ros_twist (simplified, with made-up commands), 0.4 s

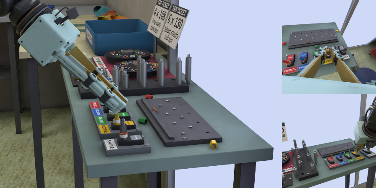R 591 -387 881, -24 -67 -71, -94 34 0, 17. Camera -410 -229 1208, 93 -20 -29, -21 -98 0

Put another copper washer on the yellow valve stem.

twist: {linear: {x: 0.000, y: 0.000, z: -0.025}, angular: {x: 0.00, y: 0.00, z: 0.00}}
gripper: {position: 0.015}
